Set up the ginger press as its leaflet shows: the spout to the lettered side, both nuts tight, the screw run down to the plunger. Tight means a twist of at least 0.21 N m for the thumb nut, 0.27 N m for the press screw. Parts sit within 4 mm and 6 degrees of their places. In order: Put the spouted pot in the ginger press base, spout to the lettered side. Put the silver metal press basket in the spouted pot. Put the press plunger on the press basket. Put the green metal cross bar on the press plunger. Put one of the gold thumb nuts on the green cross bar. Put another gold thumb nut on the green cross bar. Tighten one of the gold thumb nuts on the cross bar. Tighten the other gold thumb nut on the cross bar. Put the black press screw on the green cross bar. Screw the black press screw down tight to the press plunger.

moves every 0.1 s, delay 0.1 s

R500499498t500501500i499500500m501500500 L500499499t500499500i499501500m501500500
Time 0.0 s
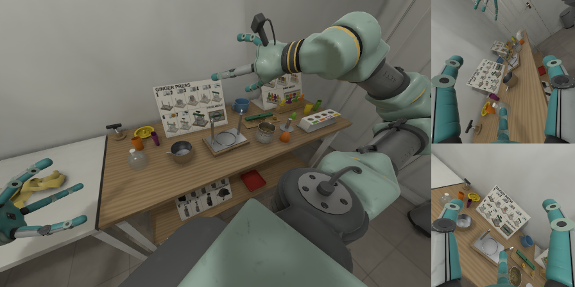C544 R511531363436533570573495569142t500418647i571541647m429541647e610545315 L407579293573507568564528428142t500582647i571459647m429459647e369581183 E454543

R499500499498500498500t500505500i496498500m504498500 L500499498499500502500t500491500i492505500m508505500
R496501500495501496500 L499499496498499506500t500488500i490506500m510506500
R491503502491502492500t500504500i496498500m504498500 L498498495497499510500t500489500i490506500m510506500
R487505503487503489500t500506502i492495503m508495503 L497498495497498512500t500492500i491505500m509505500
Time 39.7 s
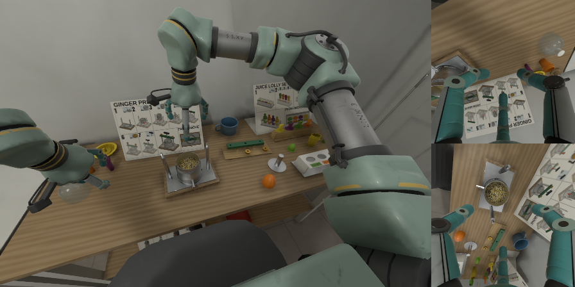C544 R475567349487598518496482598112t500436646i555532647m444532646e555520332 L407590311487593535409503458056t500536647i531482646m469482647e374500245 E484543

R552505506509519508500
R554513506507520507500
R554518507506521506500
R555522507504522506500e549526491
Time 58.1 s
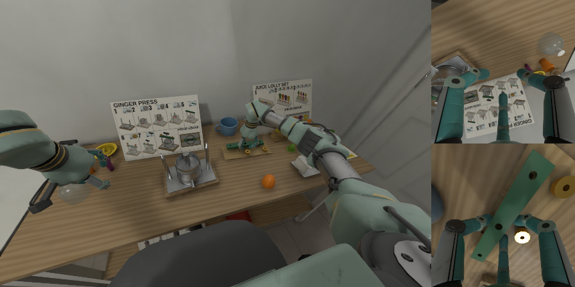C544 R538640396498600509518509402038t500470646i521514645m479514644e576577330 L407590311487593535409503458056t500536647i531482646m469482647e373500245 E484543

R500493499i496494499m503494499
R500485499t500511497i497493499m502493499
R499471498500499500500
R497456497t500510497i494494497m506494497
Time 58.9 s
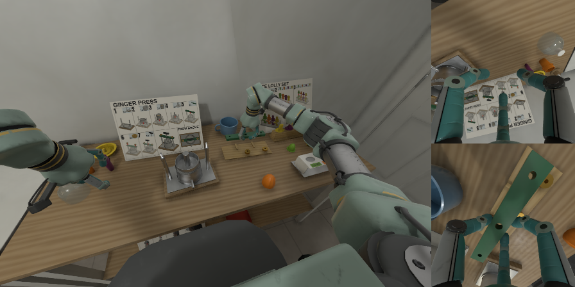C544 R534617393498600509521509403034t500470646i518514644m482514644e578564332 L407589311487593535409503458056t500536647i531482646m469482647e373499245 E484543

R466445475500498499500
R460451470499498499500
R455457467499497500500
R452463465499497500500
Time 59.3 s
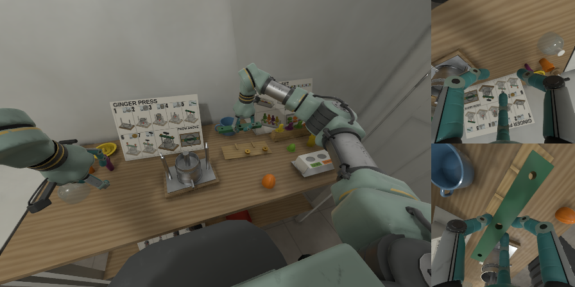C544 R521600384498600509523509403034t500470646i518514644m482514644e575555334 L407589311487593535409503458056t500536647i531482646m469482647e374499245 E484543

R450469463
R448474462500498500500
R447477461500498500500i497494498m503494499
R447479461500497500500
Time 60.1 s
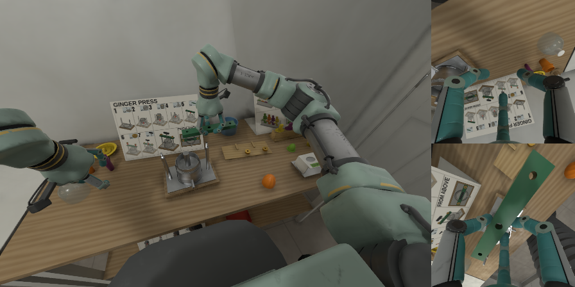C544 R485585359498600508529509405034t500470646i518514644m482514645e552545338 L407589311487593535409503458056t500536647i531482646m469482647e374499245 E484543

R448496462
R454509466500498500500
R466519474500498500500
R481523484
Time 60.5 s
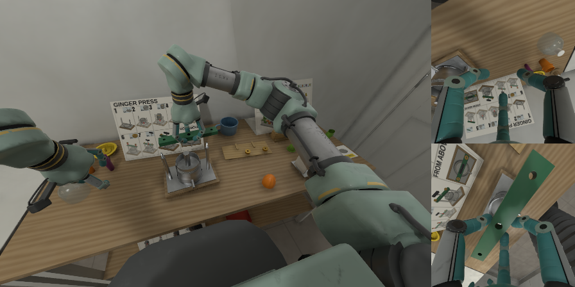C544 R469587347498600508532508405034t500470647i518513644m482513645e538546338 L407590311487593535409503458056t500536647i531482646m469482647e374499245 E484543

R493518493
R500511498
hold
hold
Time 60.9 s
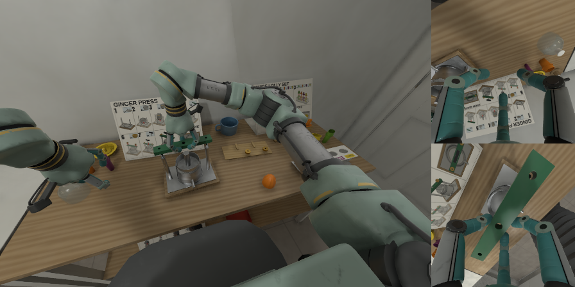C544 R466592346498600508532508406034t500470647i518513644m482513645e536550338 L407589311487593535409503458056t500536647i531482646m469482647e374499245 E484543

hold
hold
Ri498493498m503492497
hold
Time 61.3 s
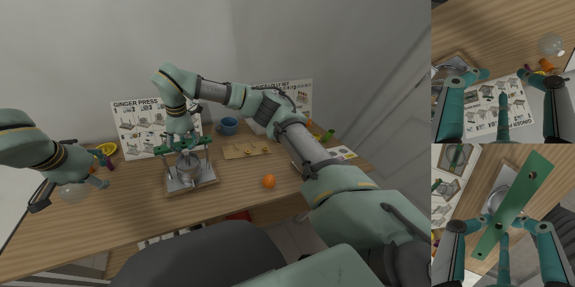C544 R466592346498600508532508406034t500470647i518513644m482513645e536550338 L407590311487593535409503458056t500536647i531482646m469482647e374500245 E484543

R503498499
hold
hold
hold
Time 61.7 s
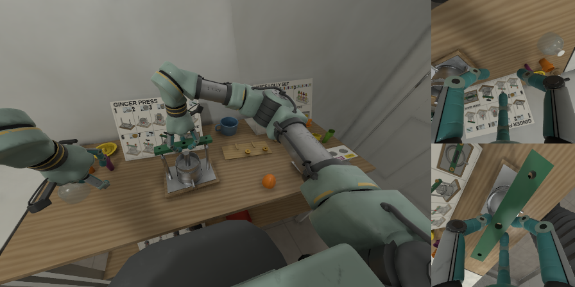C544 R467592346498600508532508406034t500470647i518513644m482513644e536550338 L407590311487593535409503458056t500536647i531482646m469482647e374500245 E484543

R501498499
R501500499
R501503499
R502505498
R502505498
R502505498i498493498m501492498e501503500
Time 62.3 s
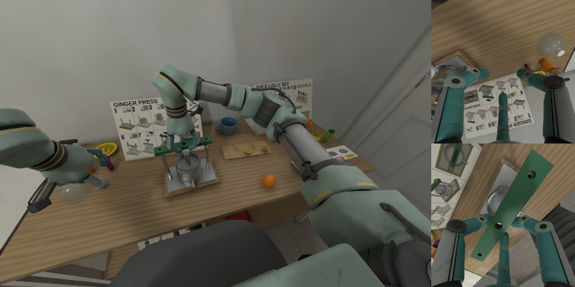C544 R467594345498600508532508406034t500470647i518513644m482513644e537552338 L407590311487593535409503458056t500536647i531482646m469482647e374500245 E484543

R501505499e501501500
R501505499500501500500i496495498m504495498e501501500
R501505499e500503501
R501505499e500504500
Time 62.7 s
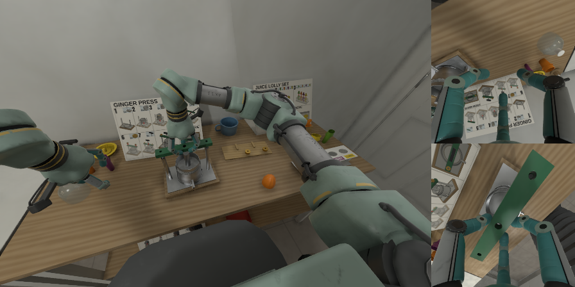C544 R467597345498600508532508406034t500470647i518513644m482513644e537553338 L407590311487593535409503458056t500536647i531482646m469482647e374500245 E484543

R502505499e500505500
R502505499e500505500
R502505499e500504500
R501505498
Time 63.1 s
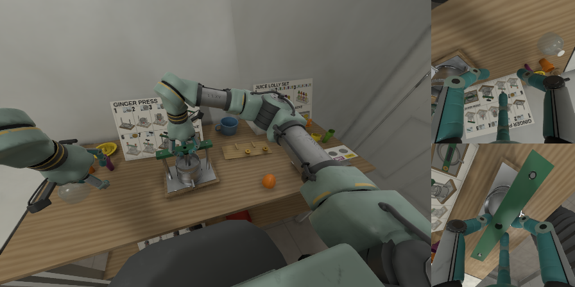C544 R467598345498600507531508405033t500470647i517513644m482513644e537553338 L407589311487593535409503458056t500536647i531482646m469482647e374499245 E484543

R501504498
hold
hold
Rt500509497i497495498m503495498
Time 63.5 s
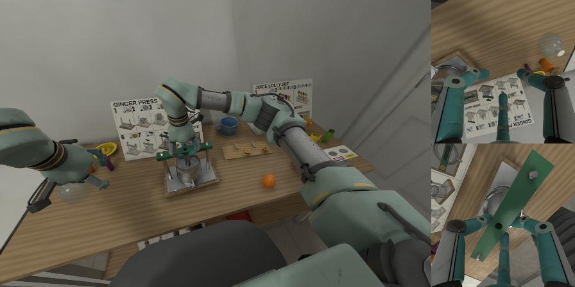C544 R467600345498600508531508405033t500470647i517513644m483513644e537554338 L407589311487593535409503458056t500536647i531482646m469482647e374499245 E484543

R501498499t500504499i499498499m501498499
R501491499t500499500i501500500m499500500
R502482500t500498500i502501500m498501500
R508468502500502501500t500497500i503501500m497501500
R516460506500505501500t500496500i504502500m496502500
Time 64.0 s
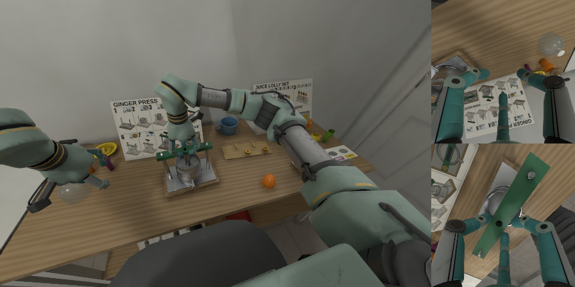C544 R467596346498600508531508405037t500468647i519514644m481514644e537551338 L407589311487593535409503458056t500536647i531482646m469482647e374499245 E484543

R532463513499508501500t500493500i511505501m490505501
R547474520499509500500t500496500i511504502m489504502
R557487525499510500500i510503502m490503502
R561497527499510500500e550503498
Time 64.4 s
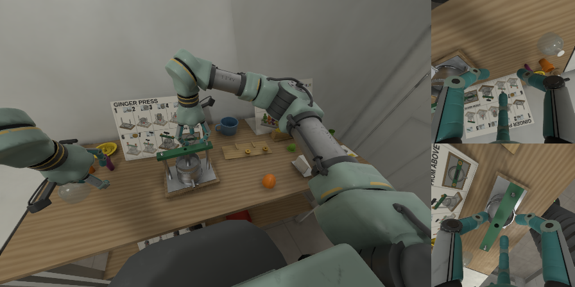C544 R480586352498600507521507403055t500462647i530518646m471518646e549544338 L407589311487593535409503458056t500536647i531482646m469482647e374499245 E484543

R561503527499510500500
R561505526498510500500m498500500
R561506526499510500500i501500500
R561506526499511500500
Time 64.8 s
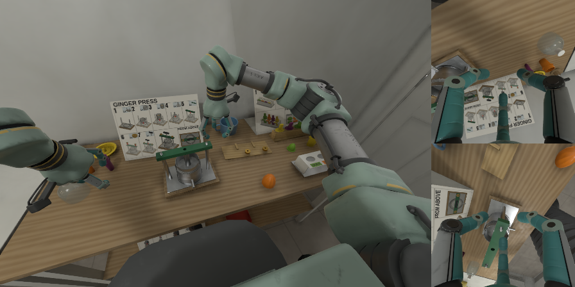C544 R501587361498600505509506401059t500462647i532519647m468519646e567546336 L407589311487593535409503458056t500536647i531482646m469482647e374499245 E484543

R561507527499511500500
R560507527499511500500
R560509526499510500500
R560511526499510500500
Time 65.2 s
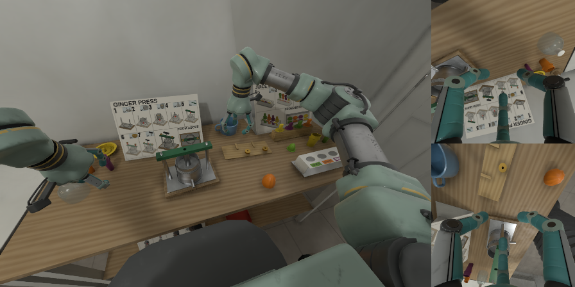C544 R519590370498600504498504400059t500462647i532519647m467519646e578547333 L407589311487593535409503458056t500536647i531482646m469482647e374499245 E484543

R559514526499510500500
R558517526499510500500
R556521524499510499500
R554526523499510499500
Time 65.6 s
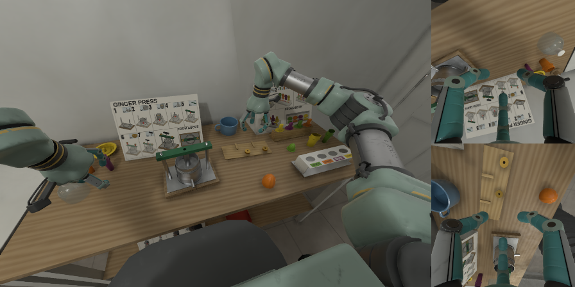C544 R541596380499600502485502401059t500462647i532519647m467519646e590550328 L407589311487593535409503458056t500536647i531482646m469482647e373499245 E484543

R551533522499511499500e510520495 Le500500503
R547539521500511500500
R540546517500511500500
R533551514500510500500
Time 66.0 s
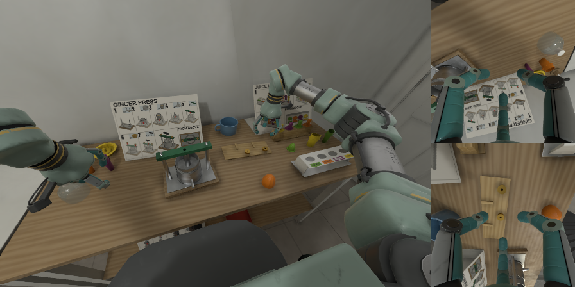C544 R558610388499600501472501404059t500462647i532519647m467519646e593557326 L407589311487593535409503458056t500536647i531482646m469482647e373500245 E484543

R524554509499510499500
R515553506500509499500
R507543502500507499500
R503531500
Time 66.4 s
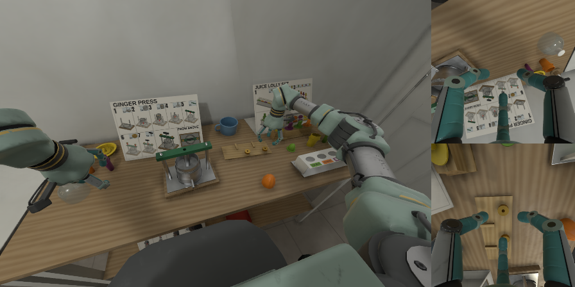C544 R565628391500600500462500408059t500462647i532519647m467519646e592566325 L407589311487593535409503458056t500536647i531482646m469482647e373500245 E484543

R500516499
R500507498
hold
hold
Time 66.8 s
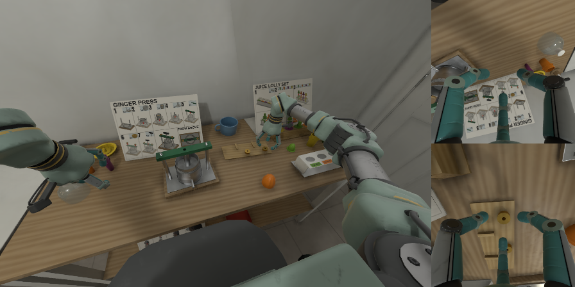C544 R565633391500600500461500408059t500462647i532519647m467519646e592569325 L407589311487593535409503458056t500536647i531482646m469482647e373500245 E484543

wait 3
R499498498
R498498498
hold
hold
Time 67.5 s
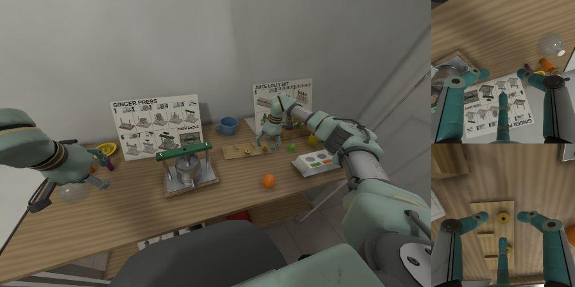C544 R565633391500600500461500408059t500462647i532519647m467519646e592569325 L407589311487593535409503458056t500536647i531482646m469482647e373500245 E484543

hold
hold
R499507498t500506500i496498500m504498500
R500515498499501500500
R500522498t500506500i496498500m504498500
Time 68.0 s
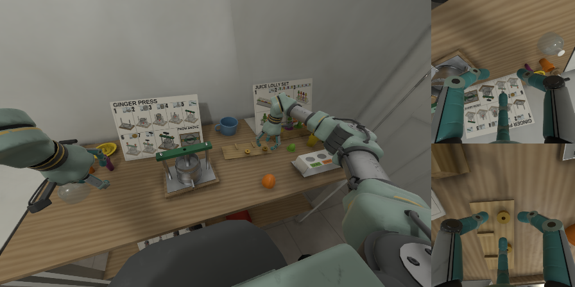C544 R565634391500600500461500408056t500465647i531518647m469518646e591570325 L407589311487593535409503458056t500536647i531482646m469482647e373500245 E484543

R500521499t500505500i496498500m504498500
R499515498i496498500m504498500
Rt500503499i498499499m502499499
R500500498t500506498i494496498m506496498
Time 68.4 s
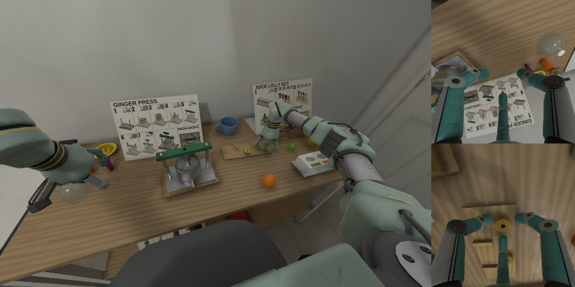C544 R565641390500600499460499408045t500471647i526515646m473515646e590573325 L407589311487593535409503458056t500536647i531482646m469482647e373500245 E484543

Rt500500499i499499500m501499500
Rt500499501
Rt500502501i499500501m501500501
Rt500508501i492496501m508496501
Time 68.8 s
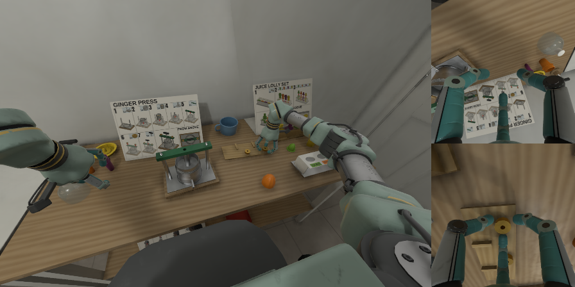C544 R565641390500600499460499408040t500472647i525514646m475514646e590573325 L407589311487593535409503458056t500536647i531482646m469482647e373500245 E484543

Rt500503499i496498499m504498499
Rt500502500i498499500m501499500
Rt500501500i499499500m502499500
Rt500505499i496497499m504497499
Rt500503500i498499500m502499500
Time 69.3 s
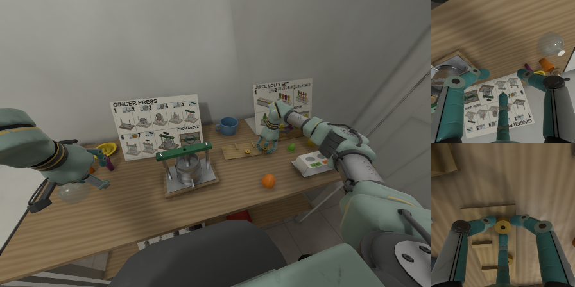C544 R565641390500600499460499408030t500478647i520512646m480512646e590573325 L407589311487593535409503458056t500536647i531482646m469482647e373500245 E484543

Rt500501500
Rt500503499i496498499m504498499
Rt500506498i492495497m508496497
hold
Rt500507498m507496497
R500497499
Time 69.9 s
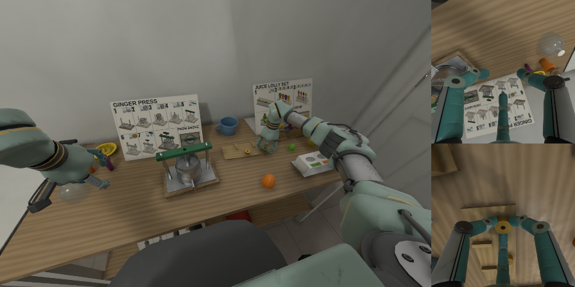C544 R565641390500600499460499408025t500480646i517510646m482510646e590573325 L407589311487593535409503458056t500536647i531482646m469482647e373500245 E484543

R500491499t500506497
R499481498
R498465498501498500500
R495452497501496500500
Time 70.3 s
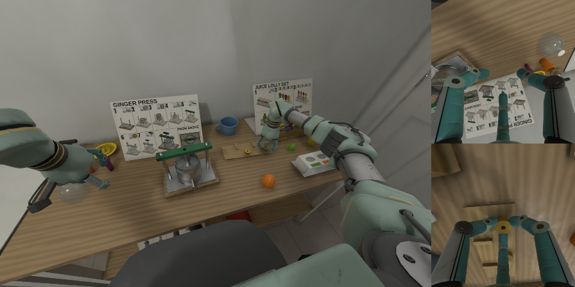C544 R564636390500600500460500408024t500480646i518510646m482511646e591571325 L407589311487593535409503458056t500536647i531482646m469482647e373500245 E484543

R491442495500494500500
R485438492500493500500
R476439489500493500500
R469442486500493500500
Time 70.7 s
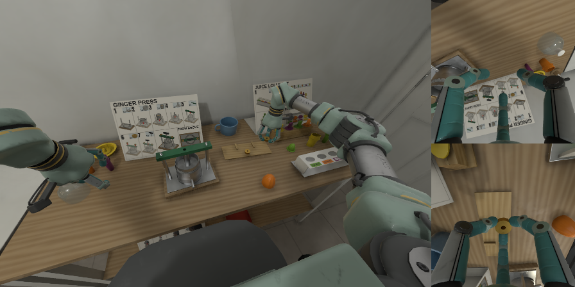C544 R560616389500600501467500405024t500480646i518510646m482511646e593560326 L407589311487593535409503458056t500536647i531482646m469482647e373500245 E484543

R463447483499493500500
R457452481499493500500
R452458479499494500500
R448463477500494500500e476486512
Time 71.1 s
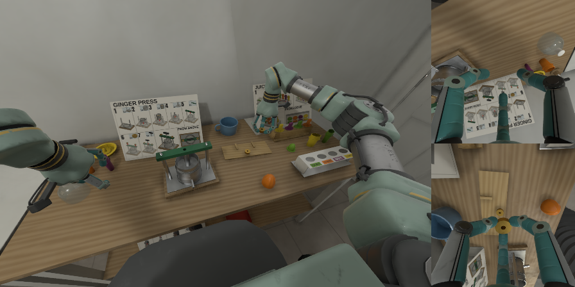C544 R548601384500600500474500403024t500480646i518510646m482511646e591553327 L407589311487593535409503458056t500536647i531482646m469482647e373500245 E484543

R446469476500493501500e473489513
R444474475500493501500
R442478474500493500500
R441481474500493500500
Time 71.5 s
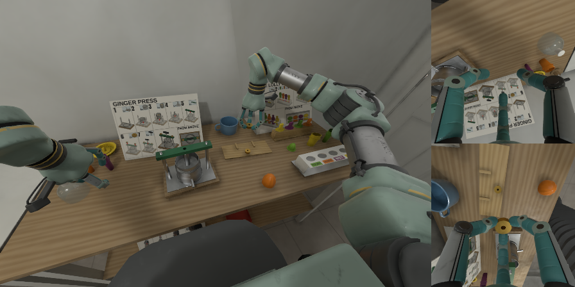C544 R527589375500600500483500401024t500480646i518510646m482511646e581546332 L407588311487593535409503458056t500536647i531482646m469482647e374499244 E484543

R440485474500493500500
R440487474500493501500
R440489473500494501500
R440491473500494500500
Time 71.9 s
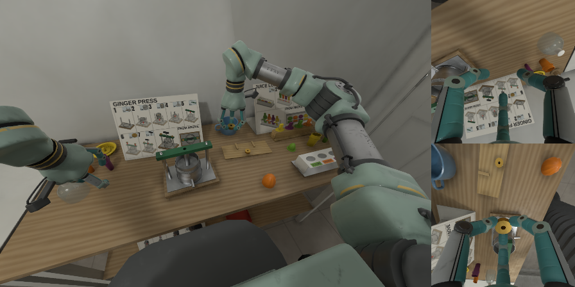C544 R507585366500600500491500400024t500480646i518510646m482511646e568544336 L407589311487593535409503458056t500536647i531482646m469482647e374499244 E484543

R440492473500494500500
R440492474500493500500e448498506
R440492474500493501500e446499504
R440492474500493501500e445498501
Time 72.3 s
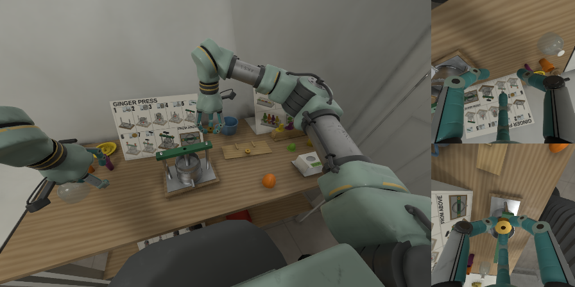C544 R486583358500600500499500400024t500480646i518510646m482511646e551543338 L407589311487593535409503458056t500536647i531482646m469482647e374499245 E484543

R441493473500493501500i493495496m506495497e444496498
R441493473500493500500e443494494
R441492473500493500500e440495491
R441494474500494500500e442495487
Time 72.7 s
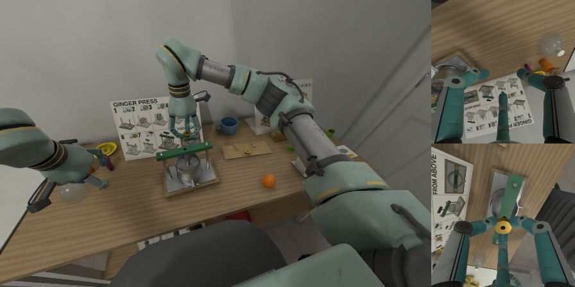C544 R467582350500600500506500400024t500480646i517510646m482510646e537541337 L407589311487593535409503458056t500536647i531482646m469482647e374499245 E484543

R444498475500494501500e443499486
R450505478500494501500
R466511484
R483515491500497501500
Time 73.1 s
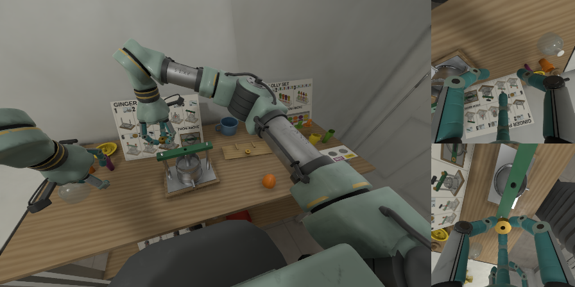C544 R448582342500600500514500401024t500480646i517510646m482510646e518541333 L407590311487593535409503458056t500536647i531482646m469482647e374500245 E484543

R496512496
R501506499
R501501499
hold
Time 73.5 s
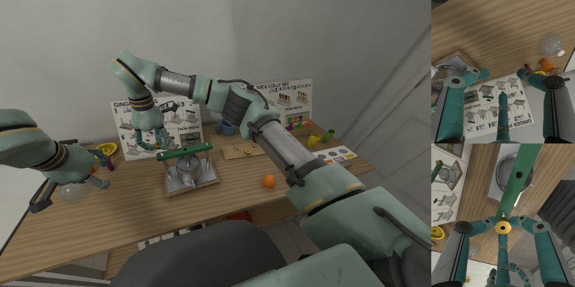C544 R445587341499600500515500401024t500480646i517510646m482510646e514544332 L408590311487593535409503458056t500536647i531482646m469482647e374499245 E484543

hold
Rt500506498i494495497m507496497
hold
hold
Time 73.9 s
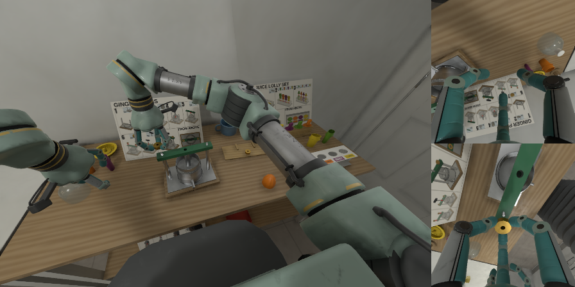C544 R445587341499600500515500401024t500480646i517510646m482510646e513544332 L407590311487593535409503458056t500536647i531482646m469482647e374500245 E484543

hold
R503499499
R504499500
R504499500
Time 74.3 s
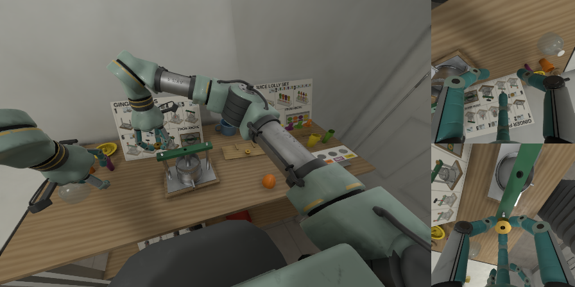C544 R445587341499600500515500401024t500480646i517510646m482510646e514544332 L407590311487593535409503458056t500536647i531482646m469482647e374500245 E484543

hold
hold
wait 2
R502501498
R502503498
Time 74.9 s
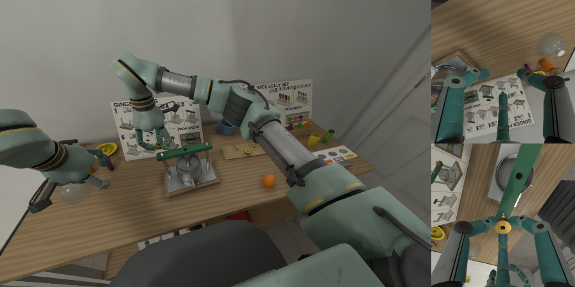C544 R446587341499600500515500401024t500480646i517510646m482510646e514544332 L407590311487593535409503458056t500536647i531482646m469482647e374500245 E484543

R502505498
R501506499
R501506499
R501506499i495495498
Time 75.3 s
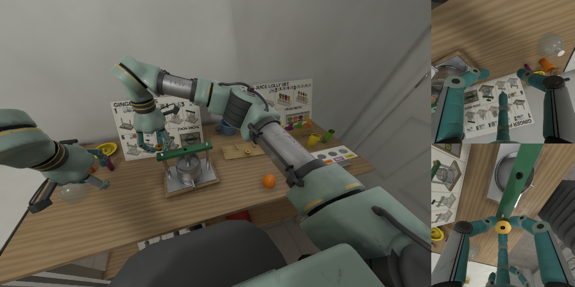C544 R446589341499600500515500401024t500480646i517510646m482510646e514546332 L407590311487593535409503458056t500536647i531482646m469482647e374500245 E484543

R502505498
R502505498
R502506498
R501506499
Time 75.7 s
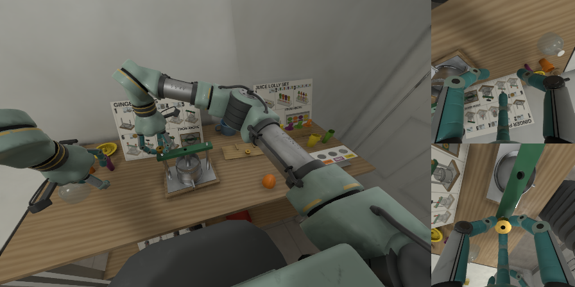C544 R446592340499600500515500401025t500480646i518509646m483510646e515548332 L407590311487593535409503458056t500536647i531482646m469482647e374500245 E484543

R501506499
R501505499
R502504498
R502502499501500500500
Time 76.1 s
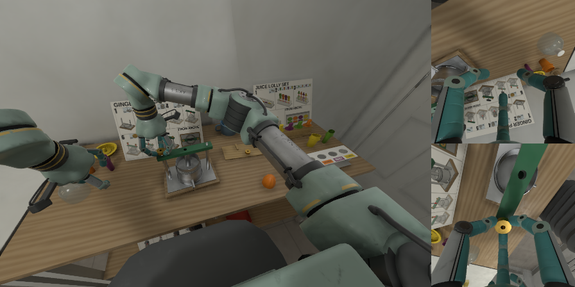C544 R446594340499600500515500401024t500480646i518509646m483510646e515550332 L407590311487593535409503458056t500536647i531482646m469482647e374500245 E484543

hold
R502498499500500500500
hold
hold
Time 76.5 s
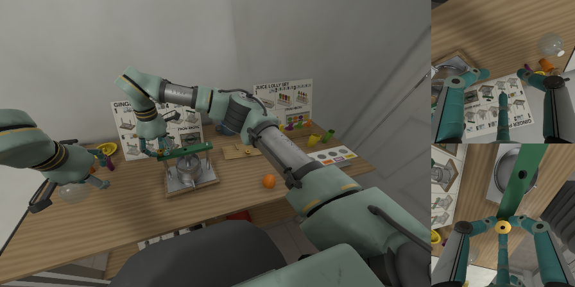C544 R446595340499600500515500401024t500480646i518509646m482510646e515550333 L408590311487593535409503458056t500536647i531482646m469482647e374500245 E484543

hold
Rt500507497i494496497m506495497
hold
Rt500505498i496497498m504496498
Rt500501500i499499500m501499500
R503495499t500499500i501500500m499501500
R502488499t500498500i502501500m498501500
R505479500500499500500t500497500i503502500m497502500
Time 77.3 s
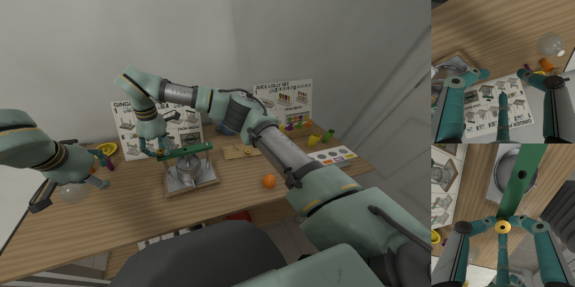C544 R446594340499600500515500401027t500478647i518510646m481511647e515550333 L408590311487593535409503458056t500536647i531482646m469482647e374499245 E484543

R513468504500493500500t500495500i505503500m497502500
R525463510500486500500t500487500i511507500m489507500
R541470518501481500500i510507500
R554483525501478500500i508505500
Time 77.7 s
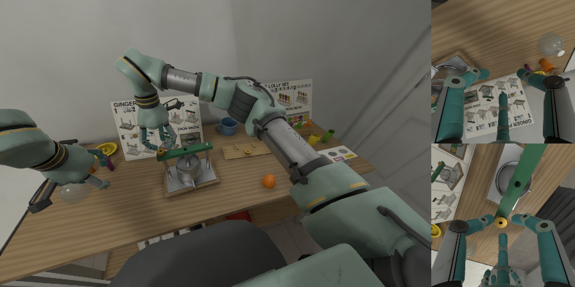C544 R452583344499600500528500404048t500467647i527515646m473516646e521540334 L408590311487593535409503458056t500536647i531482646m469482647e374500245 E484543

R563497528500477500500
R565505529500476500500i502501500
R564508529500477500500e555506507
R563509528500477500500
